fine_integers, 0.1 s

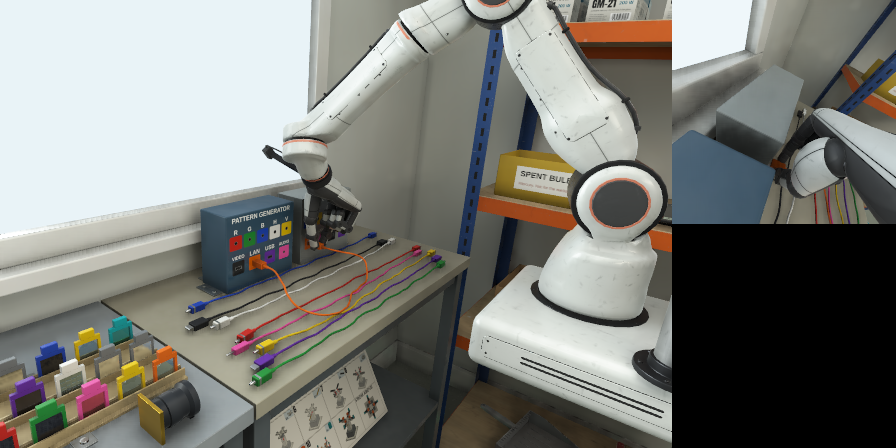R 635 -9 65, 18 0 -98, -5 -100 -1, 0, tips 20 52 176, 22 83 178, 10 64 88, -15 61 79, -31 59 72. Base. Camera 6 783 427, 56 -77 -30, -79 -61 6
63496,-932,6548,-31269,724,-2806,30,2021,5201,17596,2230,8306,17837,952,6416,8841,-1454,6107,7911,-3134,5940,7223,0,0,0

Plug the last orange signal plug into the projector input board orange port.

63979,-898,6497,-31175,833,-3046,0,2499,7497,16803,2649,5834,16855,944,6461,8843,-1492,6071,7908,-3075,5932,7235,8,2,-2
